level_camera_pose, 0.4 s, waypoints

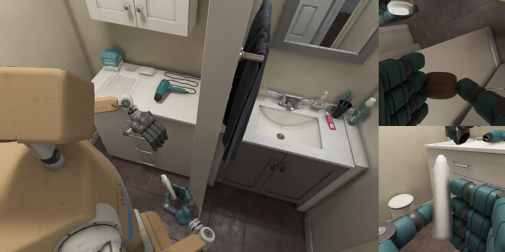R -40 1076 424, -59 12 80, 81 9 58, 20, tips 0 -24 179, 43 22 183, 14 22 183, -14 22 183, -43 22 183. L -138 965 672, 53 78 -33, -60 62 51, 43, tips 0 35 179, 43 -34 183, 14 -34 183, -14 -34 183, -43 -34 183. Camera 1916, 4 78 63, 100 -5 0
R490769356441512580581509558020t500500500i500500500m500500500r500500500l500500500 L466741418553578467440562551043t500500500i500500500m500500500r500500500l500500500

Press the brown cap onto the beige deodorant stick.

R490769356441511580581509558006t500521492i500490497m500488496r500488496l500490497 L468741393559564450455577545029t500477493i500511497m500512497r500512497l500511497
